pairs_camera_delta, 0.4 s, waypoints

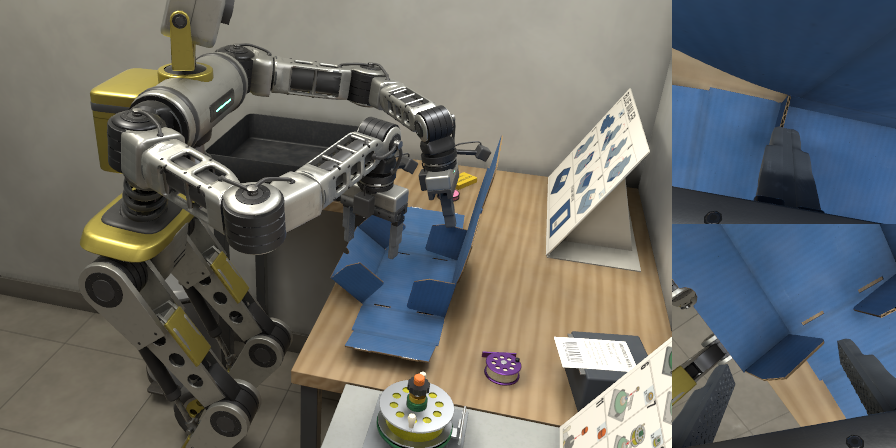R 64 33 1302, -4 85 53, 83 32 -46, 84. L 233 -7 1457, 22 89 40, -27 45 -85, 0. Base. Camera 775, 3 -88 -47

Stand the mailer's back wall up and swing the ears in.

R: position x=-10 y=+36 z=+3 rotation rx=-2.8 ry=-16.1 rz=-9.7 grip=+3 | L: position x=+0 y=+4 z=+2 rotation rx=+0.1 ry=-0.1 rz=+0.3 | base forward=+0 left=+0 turn_left=+0.0
